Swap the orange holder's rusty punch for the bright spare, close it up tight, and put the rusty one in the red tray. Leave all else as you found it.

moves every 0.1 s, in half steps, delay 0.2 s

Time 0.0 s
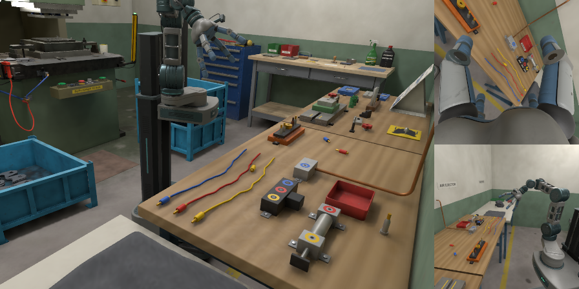C523 R503539536560569461458486410160t500407658i593500658m500593658r407500658e448509622

hold
B500500498
B500500492
B500500484
B500500476
B500500468
R498500500 B500500461
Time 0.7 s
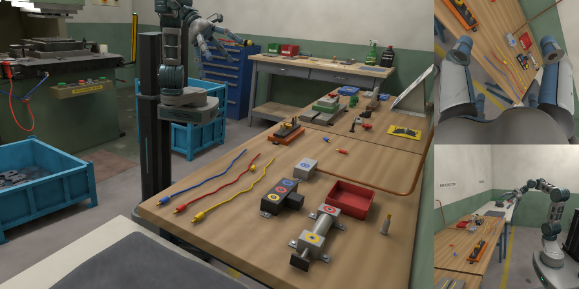C523 R498539534559569458454486412160t500407658i593500658m500593658r407500658e446509623

B500500455
B500500449
B500500443
R500500498 B500500437
B500500432
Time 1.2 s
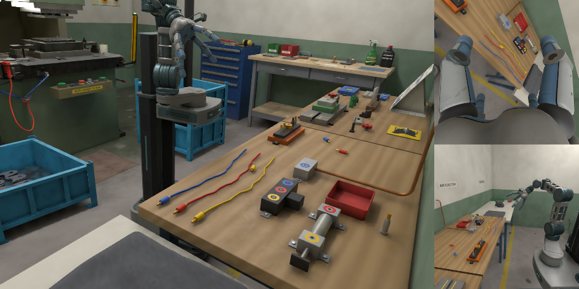C523 R475539529550569448439486422160t500407658i593500658m500593658r407500658e440509626

R498500500 B500500428
B500500424
B500500421
B500500418
B500500417
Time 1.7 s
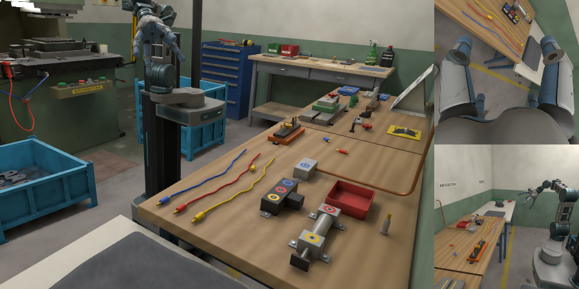C523 R439539529534569437420486441160t500407658i593500658m500593658r407500658e432509631

B500500416
B500500416
B500500416
B500500418
B500500420
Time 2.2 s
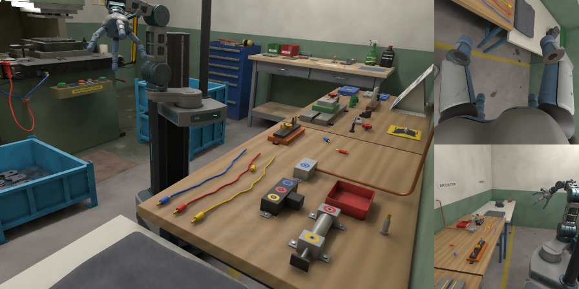C523 R401539541513569429406486469160t500407658i593500658m500593658r407500658e426509641

B500500423
B500500426
B500500430
B500500435
B500500440
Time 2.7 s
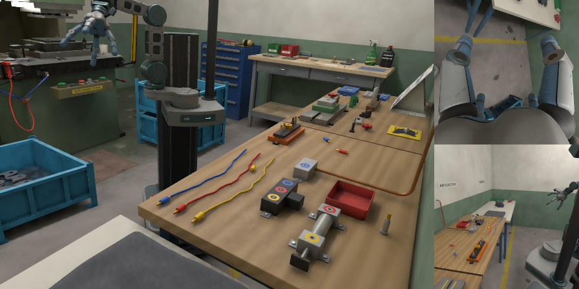C523 R370539562492569428401486497160t500407658i593500658m500593658r407500658e423509650

B500500446
B500500453
R501500498 B500500460
B500500467
B500500474
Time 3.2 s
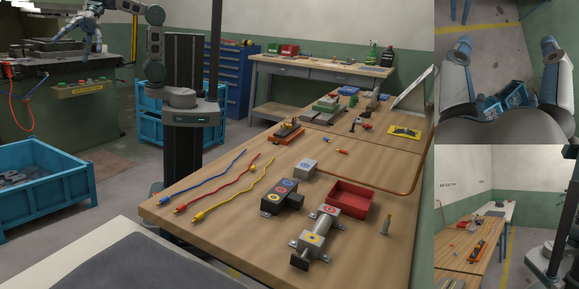C523 R354539581478569431402486516160t500407658i593500658m500593658r407500658e422509657

B500500482
B500500489
R501500498 B502500496
B510500500
B523500501
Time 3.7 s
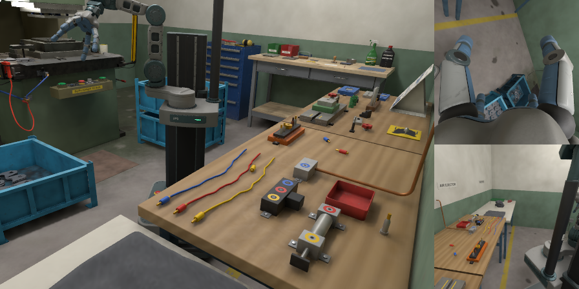C523 R349539587474569433404486523160t500407658i593500658m500593658r407500658e422509659

B537500501
B548500500
R500500498 B555500500
B559500500
B559500500
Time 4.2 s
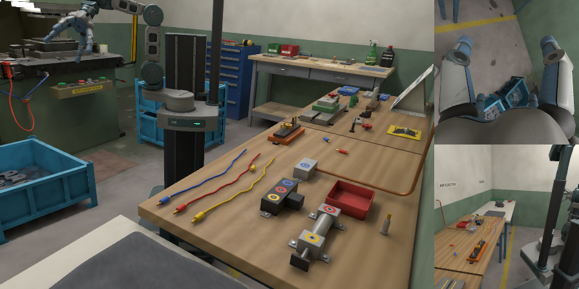C523 R349539566474569433404486522160t500407658i593500658m500593658r407500658e422509638

B555500500
B547500500
B536500500
B523500500
B510500501
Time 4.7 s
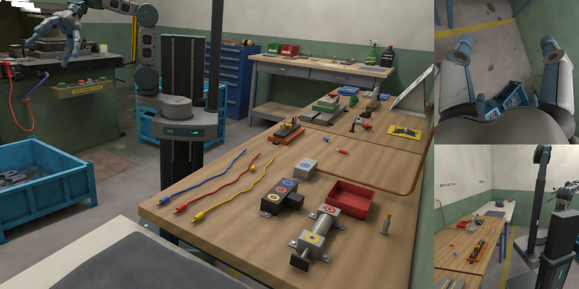C523 R348539538474570433404486522160t500407658i593500658m500593658r407500658e421509611

B503500507
B504500517
B509500530
R502500493 B514501542
B517501552
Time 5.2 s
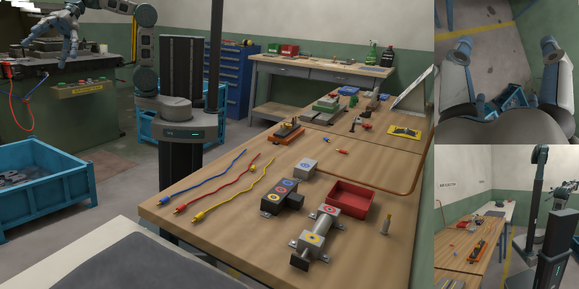C523 R351539530477569432403486518160t500407658i593500658m500593658r407500658e420509605

R501500498 B520501559
B522501564
R501500498 B524502571
B525502576
B526502577
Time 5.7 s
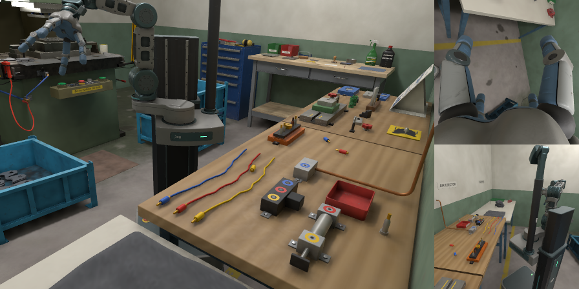C523 R372539496494569428401486495160t500407658i593500658m500593658r407500658e423509586

B526502576
B526502575
B525502572
B523502567
B520502561
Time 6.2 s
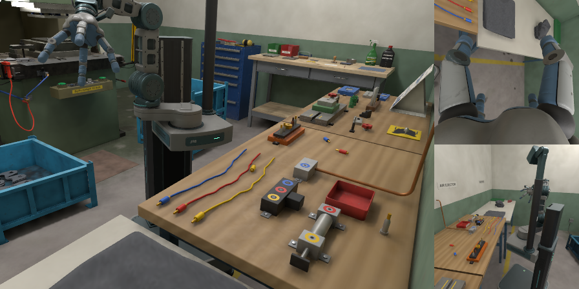C523 R409539463514570430407486467160t500407658i593500658m500593658r407500658e431509563

B517501552
B515501542
R498500500 B512501533
R498500500 B508501523
B503501511
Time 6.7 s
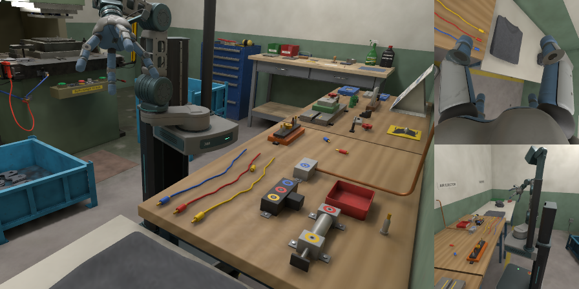C523 R437539447527570433414486450160t500407658i593500658m500593658r407500658e440509550

R497500503
hold
R500500500
hold
hold
